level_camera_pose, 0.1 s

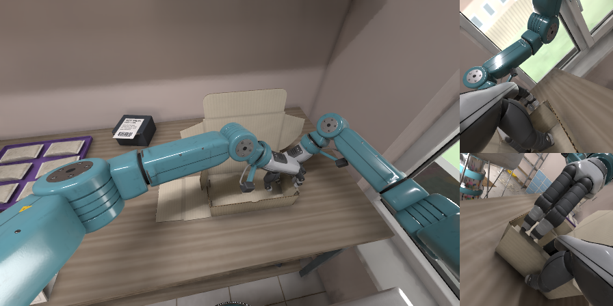R 176 530 366, 0 100 0, -99 0 -16, 15, tips 14 31 125, 21 62 125, 4 62 124. L 149 462 297, 15 99 2, -98 15 -15, 61, tips 15 -9 124, 21 -85 126, 4 -84 126. Base. Head -11 48. Camera 557, 0 74 67, 100 0 0
R544633341500600500401500484015t500500500i500500500m500500500 L537616324515599502402515485061t500500500i500500500m500500500 B500500500 E500500

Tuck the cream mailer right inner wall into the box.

R544632341500600500401500484014t500501500i499499500m500499500 L537617324516599502402516485061m500501500
